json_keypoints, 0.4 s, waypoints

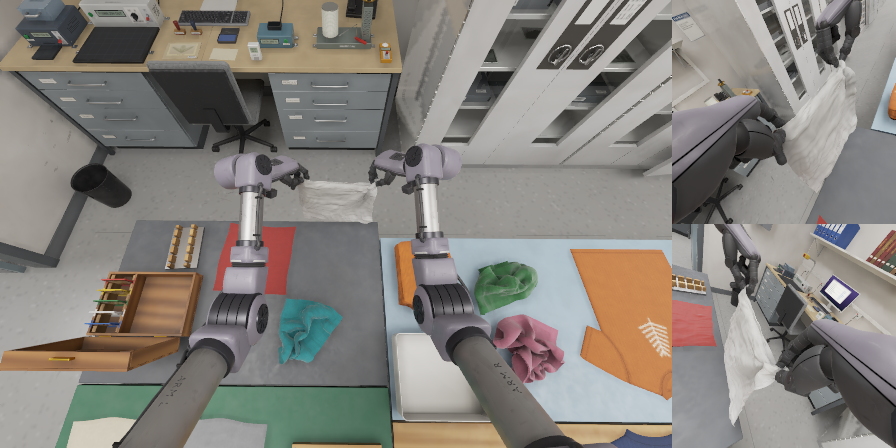R 654 -140 1108, 1 18 -98, 73 67 13, 0, tips 16 45 122, 21 56 125, 5 52 125, -12 43 56, -28 40 51. L 652 101 1100, -2 -22 -97, -79 60 -12, 0, tips 20 -70 112, 23 -79 126, 5 -36 117, -12 -43 55, -28 -40 51. Base. Camera 220 -2 1772, 41 -1 -91, -3 -100 0
{"right": {"points": [652.7, -161.0, 1226.1, 646.4, -146.4, 1106.7, 661.0, -133.0, 1109.3], "thumb": [15.7, 44.7, 122.2], "index": [21.2, 55.8, 125.3], "middle": [5.0, 52.3, 124.6], "ring": [-11.8, 42.7, 56.2], "little": [-27.8, 40.2, 50.9]}, "left": {"points": [654.9, 127.1, 1217.0, 644.5, 106.5, 1098.9, 660.3, 94.5, 1101.3], "thumb": [19.6, -70.0, 111.5], "index": [23.3, -78.6, 126.1], "middle": [5.0, -36.0, 117.4], "ring": [-11.8, -42.7, 55.3], "little": [-27.7, -40.0, 50.9]}, "base": [0.0, 0.0, 0.000]}

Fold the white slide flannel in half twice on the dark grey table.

{"right": {"points": [656.1, -163.1, 1226.1, 650.3, -148.5, 1106.7, 665.0, -135.2, 1109.3], "thumb": [18.1, 65.0, 112.0], "index": [20.1, 41.3, 118.9], "middle": [5.0, 41.7, 118.6], "ring": [-11.5, 41.9, 56.8], "little": [-27.3, 39.4, 51.5]}, "left": {"points": [657.7, 129.7, 1216.9, 646.6, 108.5, 1098.9, 662.3, 96.4, 1101.2], "thumb": [18.8, -72.0, 109.9], "index": [22.4, -73.4, 125.9], "middle": [5.0, -35.2, 116.9], "ring": [-11.5, -41.9, 55.9], "little": [-27.4, -39.5, 51.2]}, "base": [0.1, 0.0, 0.000]}
